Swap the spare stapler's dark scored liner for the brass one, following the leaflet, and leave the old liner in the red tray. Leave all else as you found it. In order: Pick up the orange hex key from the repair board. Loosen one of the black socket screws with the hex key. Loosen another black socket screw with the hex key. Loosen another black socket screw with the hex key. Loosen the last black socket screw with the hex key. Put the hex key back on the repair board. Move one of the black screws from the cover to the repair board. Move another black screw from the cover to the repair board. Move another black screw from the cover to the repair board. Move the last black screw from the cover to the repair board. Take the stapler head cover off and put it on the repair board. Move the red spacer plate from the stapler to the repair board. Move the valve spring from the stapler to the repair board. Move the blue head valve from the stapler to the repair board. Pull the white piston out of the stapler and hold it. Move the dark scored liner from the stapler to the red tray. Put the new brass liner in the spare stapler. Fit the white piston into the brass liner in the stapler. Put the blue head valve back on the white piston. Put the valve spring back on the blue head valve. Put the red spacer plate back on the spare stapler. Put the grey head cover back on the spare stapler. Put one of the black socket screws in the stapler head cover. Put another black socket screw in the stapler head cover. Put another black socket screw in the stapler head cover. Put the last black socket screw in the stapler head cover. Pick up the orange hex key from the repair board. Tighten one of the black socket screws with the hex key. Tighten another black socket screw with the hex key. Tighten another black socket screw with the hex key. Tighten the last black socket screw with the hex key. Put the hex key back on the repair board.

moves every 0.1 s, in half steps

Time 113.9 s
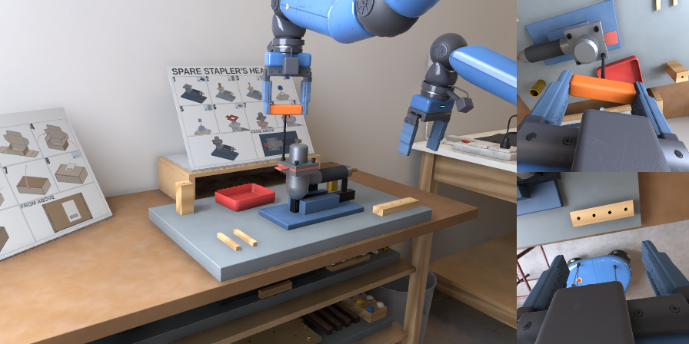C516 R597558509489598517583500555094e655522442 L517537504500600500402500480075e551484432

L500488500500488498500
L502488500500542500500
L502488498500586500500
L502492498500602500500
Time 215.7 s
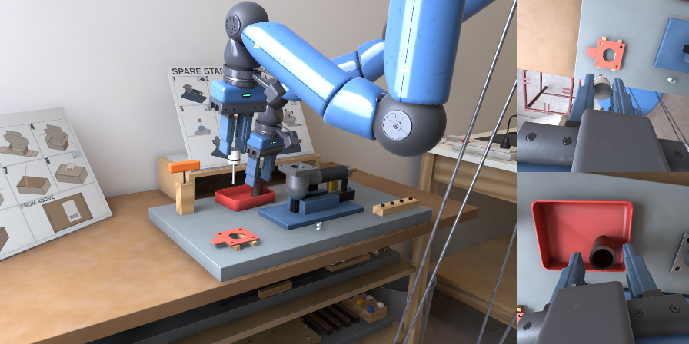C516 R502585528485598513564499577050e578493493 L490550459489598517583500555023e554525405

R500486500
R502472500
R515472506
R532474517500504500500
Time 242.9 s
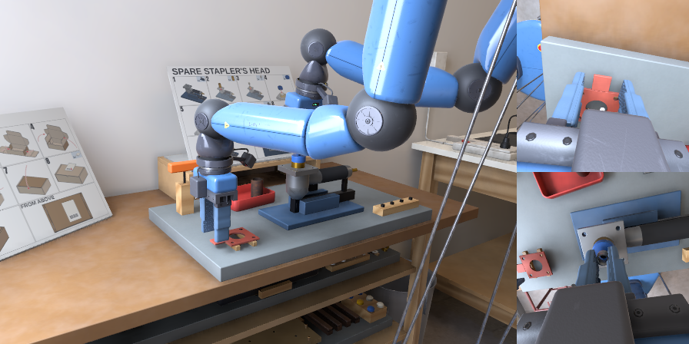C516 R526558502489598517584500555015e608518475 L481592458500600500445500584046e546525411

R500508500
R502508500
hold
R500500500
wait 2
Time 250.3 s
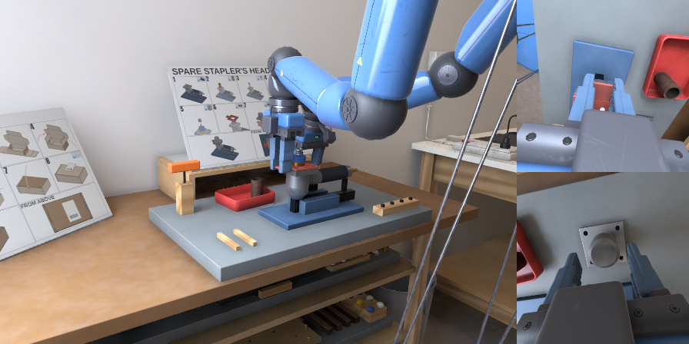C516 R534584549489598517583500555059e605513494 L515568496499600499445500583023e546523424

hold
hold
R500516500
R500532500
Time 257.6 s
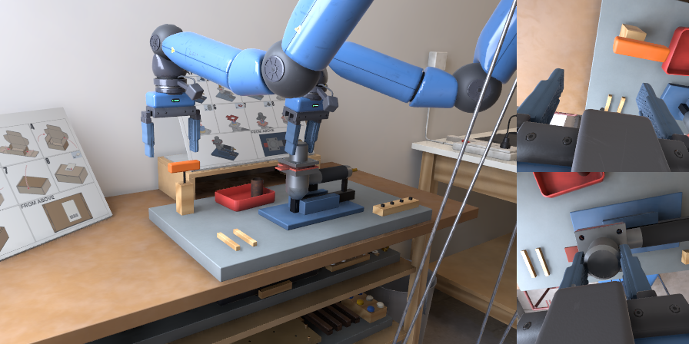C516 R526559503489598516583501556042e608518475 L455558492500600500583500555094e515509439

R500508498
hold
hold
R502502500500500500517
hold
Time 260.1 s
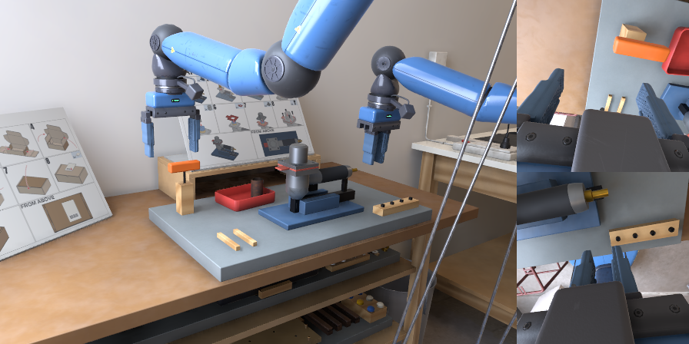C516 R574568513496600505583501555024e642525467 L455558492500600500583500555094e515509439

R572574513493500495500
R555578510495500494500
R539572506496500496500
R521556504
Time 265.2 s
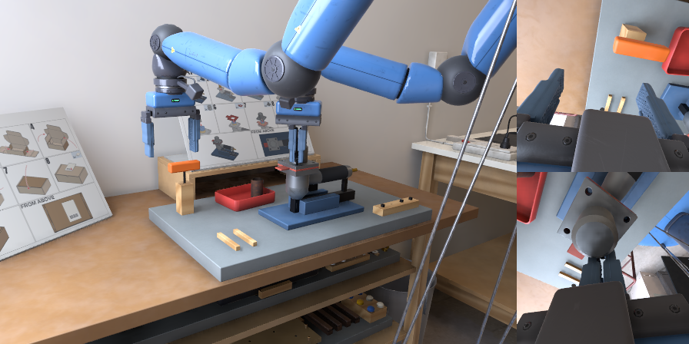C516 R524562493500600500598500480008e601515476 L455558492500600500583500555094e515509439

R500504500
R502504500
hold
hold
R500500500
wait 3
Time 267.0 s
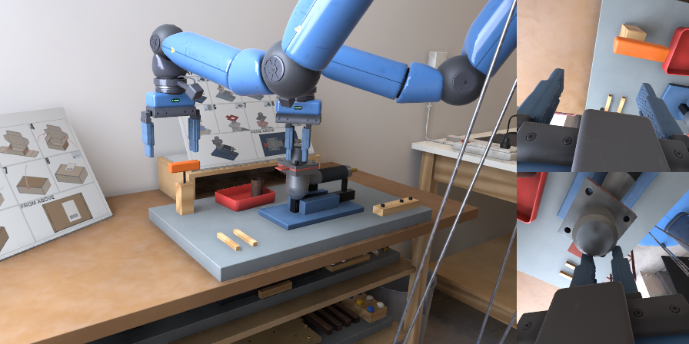C516 R524560493500600500598500480024e601515476 L455558492500600500583500555094e515509439

R515446494502490504500
R529450491501484508500
R549464487503480508500
R573486484502478504500
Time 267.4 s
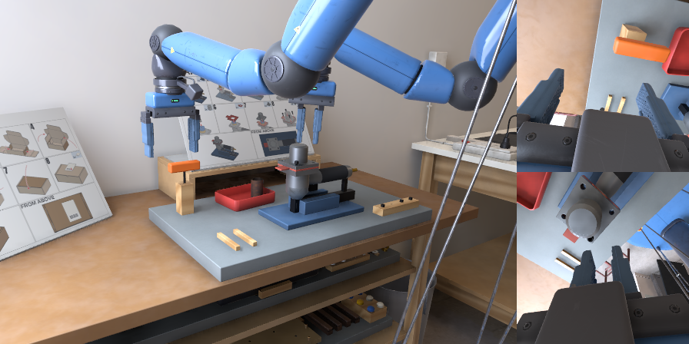C516 R531550491495600502599506492024e608518475 L455559492500600500583500555094e515509439

R585510485502476502500
R590532493502472500500
R589546503500472496500
R584556513499472492500
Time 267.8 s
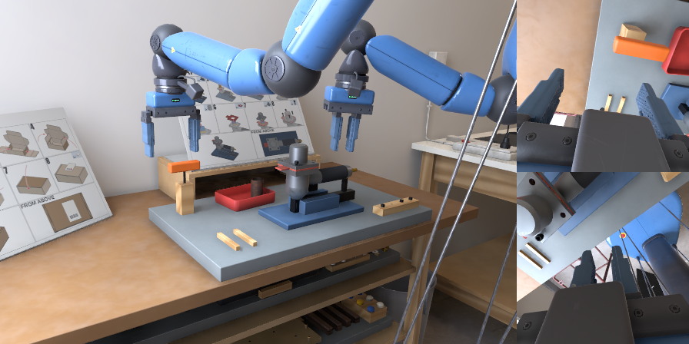C516 R550556490494600501599506512024e627524471 L455558492500600500583500555094e515509439

R577560524499472490500
R570562535499472492500
R565566541499472494500
R559566546500472498500
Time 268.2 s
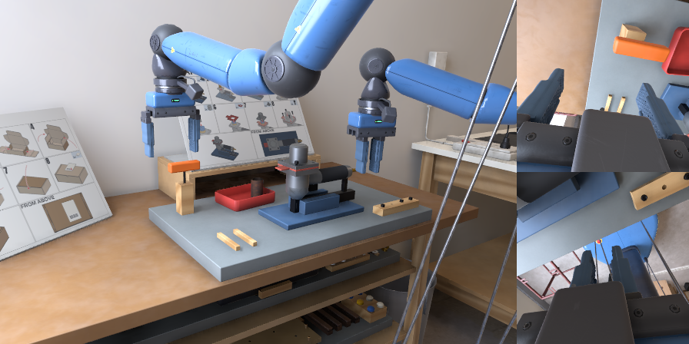C516 R566570497500600500594500534024e639525468 L455558492500600500583500555094e515509439

R554566551502472500500
R548566553502472500500
R541562550502476500500
R530554541502486500500
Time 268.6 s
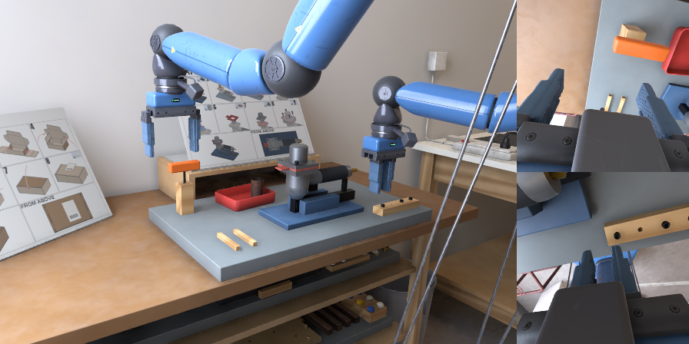C516 R577585508500600500585501552024e645525466 L455558492500600500583500555094e515509439

R517538526502492500500
R505516512
hold
hold
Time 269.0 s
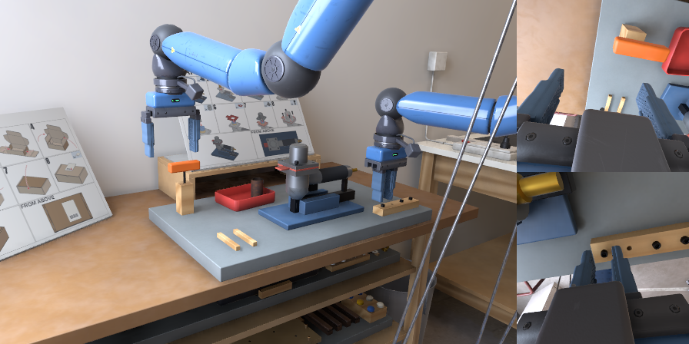C516 R579590512500600500583500555024e644525466 L455558492500600500583500555094e515509439

R502514500
R502528502
R500520502
hold
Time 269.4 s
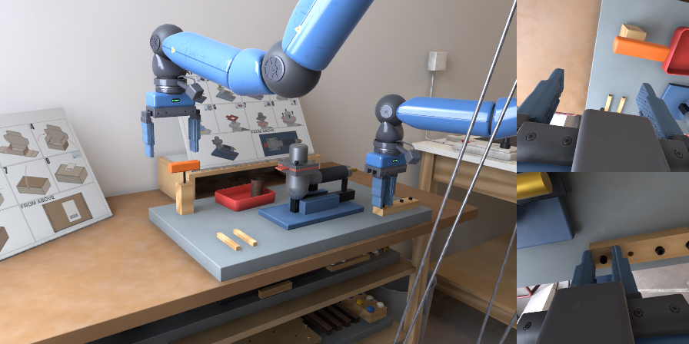C516 R579594512500600500583500555024e644525466 L455558492500600500583500555094e515509439

hold
R500498498500500500476
hold
hold
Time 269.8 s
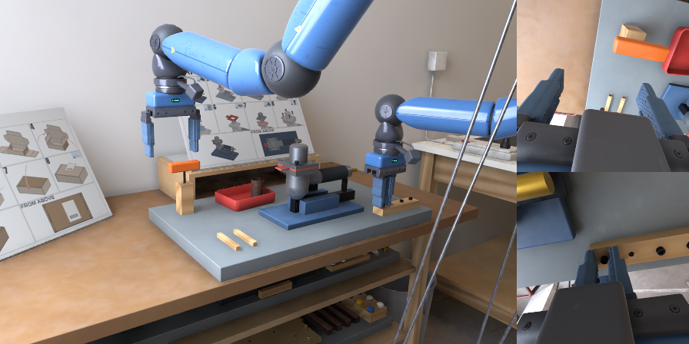C516 R579594512500600500583500555010e644525466 L455558492500600500583500555094e515509439

hold
hold
hold
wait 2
R502482500
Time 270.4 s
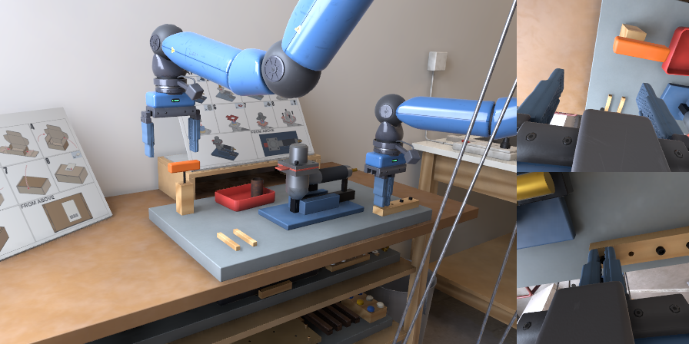C516 R579593512500600500583500555008e644525466 L455558492500600500583500555094e515509439

R500462500
R490450503500496500500
R478442504500492500500
R460432506498484498500
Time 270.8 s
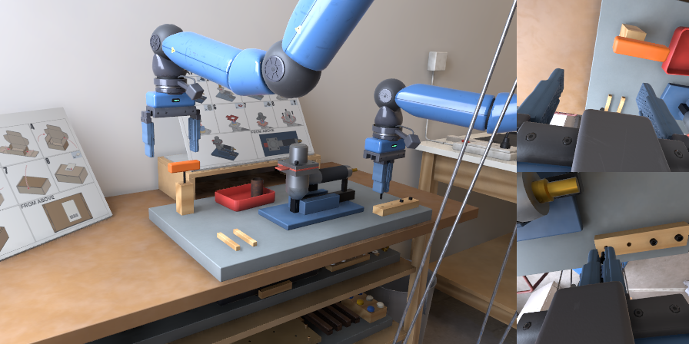C516 R577583512499600501582500558008e643525467 L455558492500600500583500555094e515509439

R445426510498478498500
R435426511500474500500 L498500500
R431428509500474500500
R426432506500474502500
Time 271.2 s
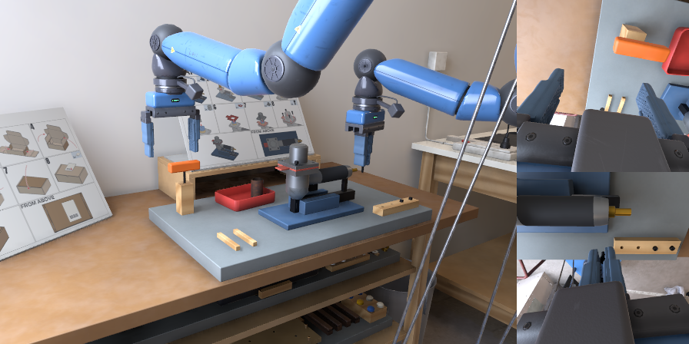C516 R563566514500600500569500572008e631524474 L455558492500600500583500555094e515509439

R424434502502474504500
R421438498503474506500
R419442495503474506500
R416448489502474504500
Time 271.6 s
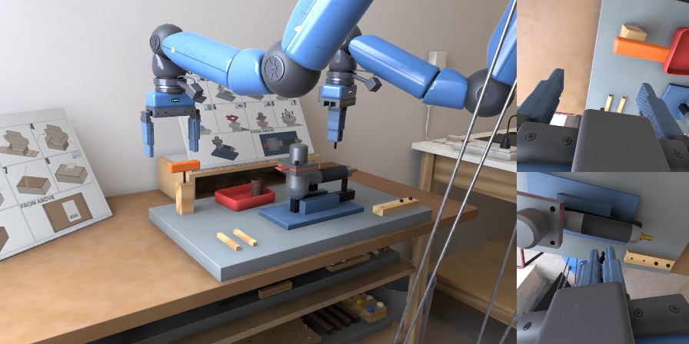C516 R546553514497600502553500585008e616520480 L455558492500600500583500555094e515509439

R414454481502474504500
R413466475500474502500
R416480471500476498500
R426502470498478496500
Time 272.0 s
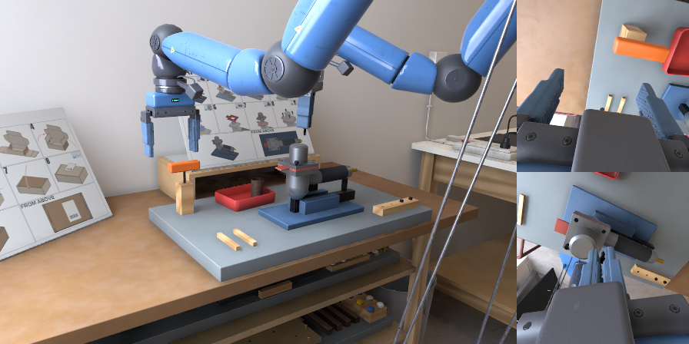C516 R526545509496600502535500594008e600513482 L455558492500600500583500555094e515509439

R443524474497480494500
R462544482498482496500
R477556488500484498500
R491550493500490500500
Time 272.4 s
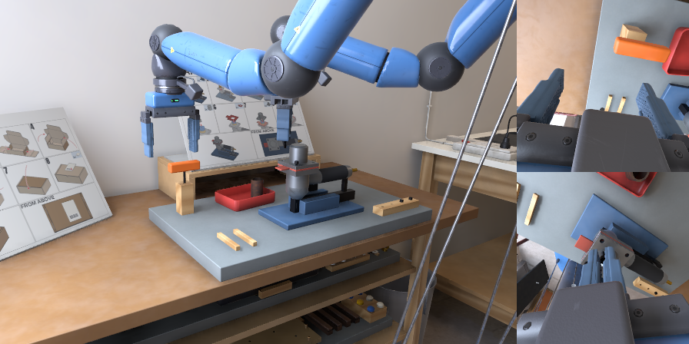C516 R516554504500600500521500598008e592508482 L455558492500600500583500555094e515509439

R500534498
R502516500
hold
R500500500
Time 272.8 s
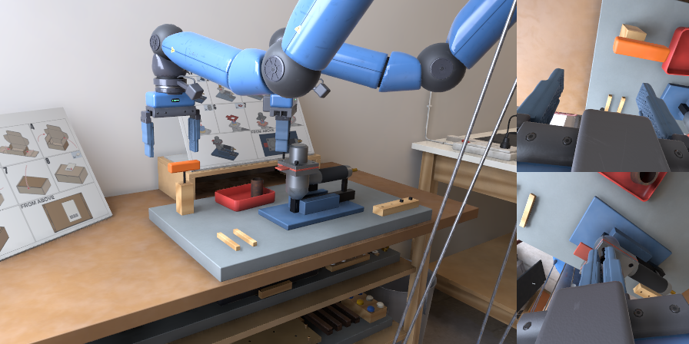C516 R516559504500600500520500598008e593509482 L455558492500600500583500555094e515509439

hold
hold
R500502502
R502506502
R502508502
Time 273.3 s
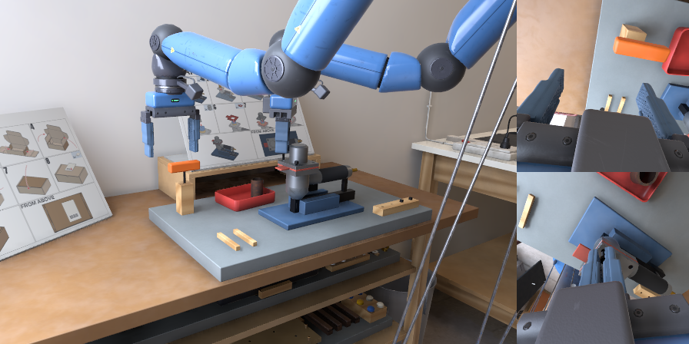C516 R516560504500600500520500598008e593509482 L455558492500600500583500555094e515509439

R500508500
R500510500
R500510500
R502508500
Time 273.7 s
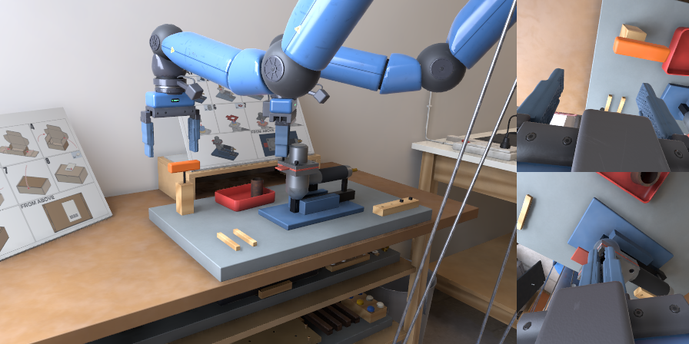C516 R516562504500600500520500598008e593509482 L455558492500600500583500555094e515509439

R500504500
R500504500
R500504500
hold
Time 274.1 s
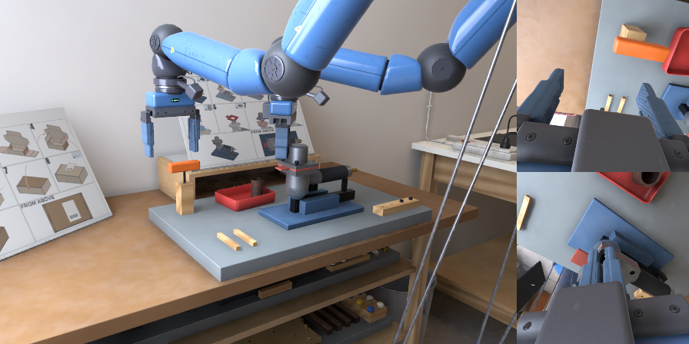C516 R516563504500600500520500598008e593509482 L455558492500600500583500555094e515509439

hold
R500500500500500500516
hold
hold
hold
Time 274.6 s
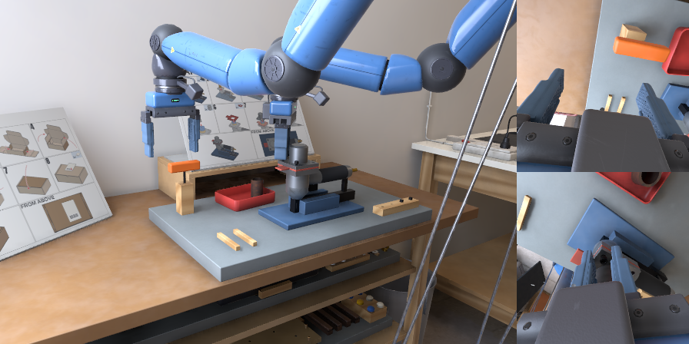C516 R516563504500600500520500598024e593509482 L455558492500600500583500555094e515509439

hold
R502492500
R502480500
R502462500500502500500
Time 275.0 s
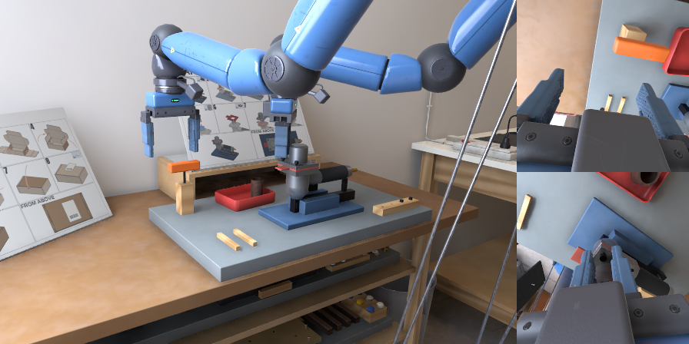C516 R516561505500600500520500598024e593509482 L455558492500600500583500555094e515509439

R506442501502504504500
R519426506503510514500
R533422511504516520500
R556432516506520519500
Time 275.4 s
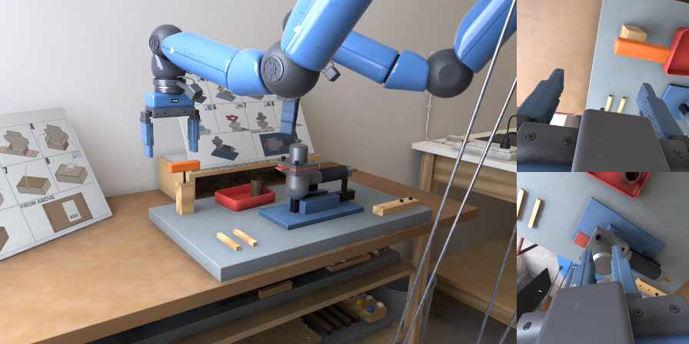C516 R520546506490600503527500596024e598512481 L455559492500600500583500555094e515509439

R574452518506520517500
R589476523503520512500
R597496524500520504500
R599514524498520500500
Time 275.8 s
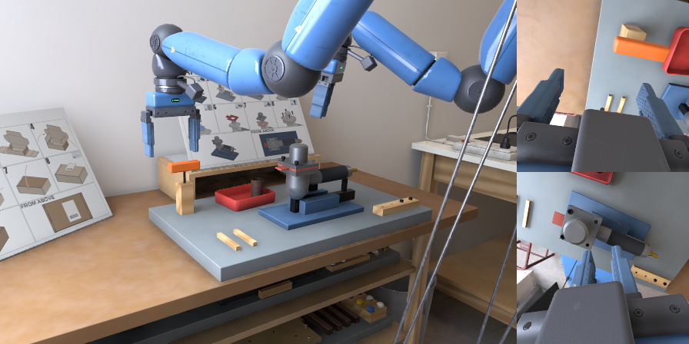C516 R539539511482598508542501591024e614520479 L455558492500600500583500555094e515509439

R597526524500520498500
R595536522500522498500
R595542520498522496500
R593546520497520494500
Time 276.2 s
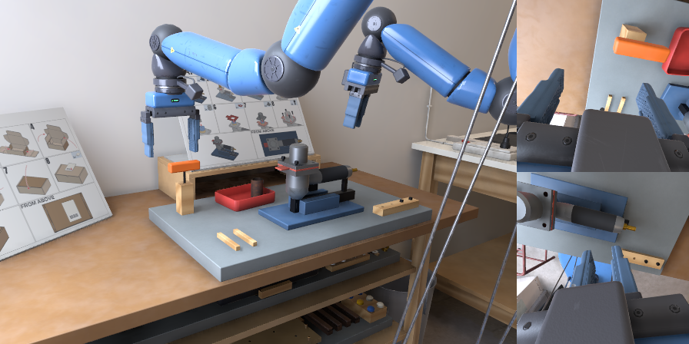C516 R560546516484598509556501583024e631524474 L455558492500600500583500555094e515509439

R591550521495520492500
R586556519493520489500
R584560517493520487500
R580564516491520487500
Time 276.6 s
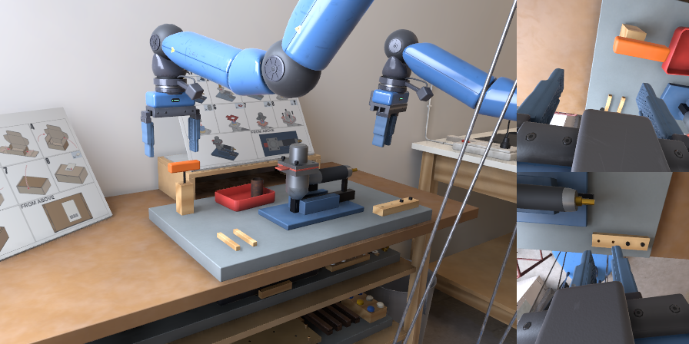C516 R580559520493600506568501573024e642525467 L455558492500600500583500555094e515509439

R578568514491520487500
R572572515493520491500
R566576513495520494500
R555578510500518498500
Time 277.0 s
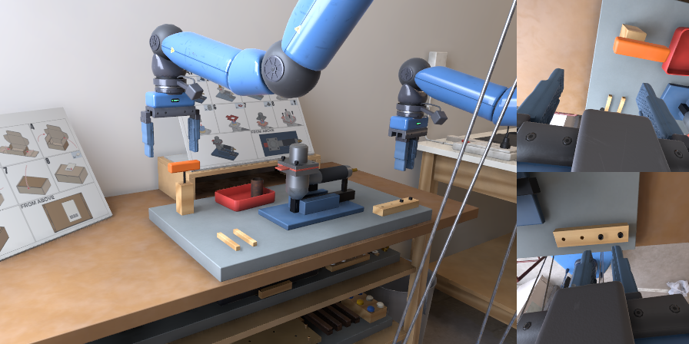C516 R596575524500600500579501562024e646525462 L455558492500600500583500555094e515509439

R541578508502516500500
R525562505500510500500
R510540503
R502518502
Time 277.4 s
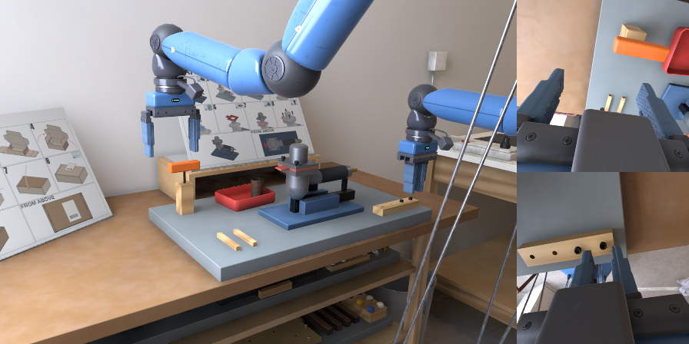C516 R602589525500600499583501555024e648525459 L455558492500600500583500555094e515509439

R500504500
hold
hold
R500514500
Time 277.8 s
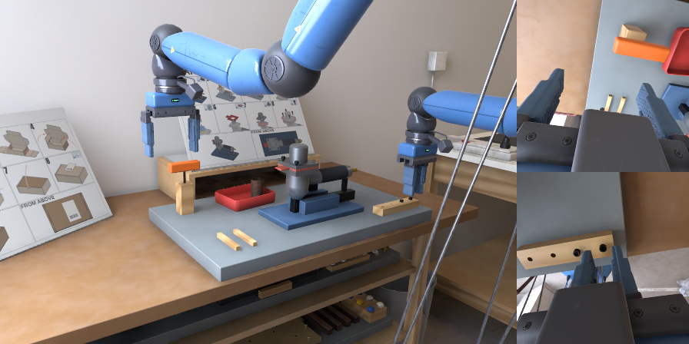C516 R602590525500600500583500555024e648525459 L455558492500600500583500555094e515509439

R500528502502500500476
R500520502
hold
hold
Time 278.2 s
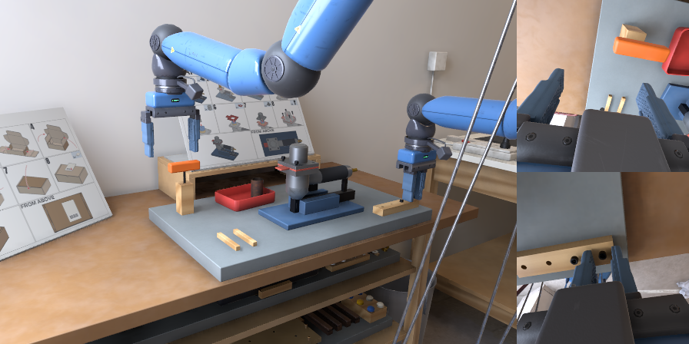C516 R602594525500600501583500555016e648525460 L455558492500600500583500555094e515509439

hold
hold
hold
hold
R500480500
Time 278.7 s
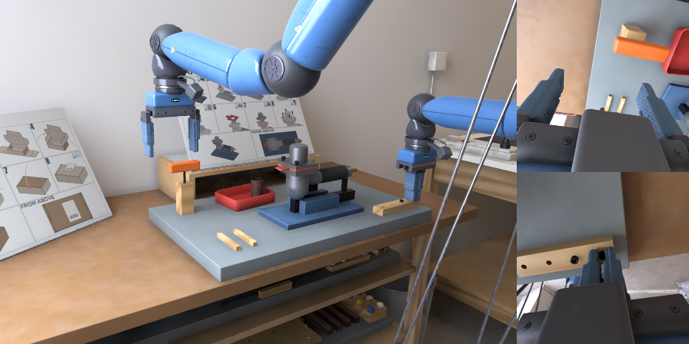C516 R602594525500600501583500555008e648525460 L455558492500600500583500555094e515509439

R496462498
R479462492498496498500
R460464484498490498500
R437458478500480500500
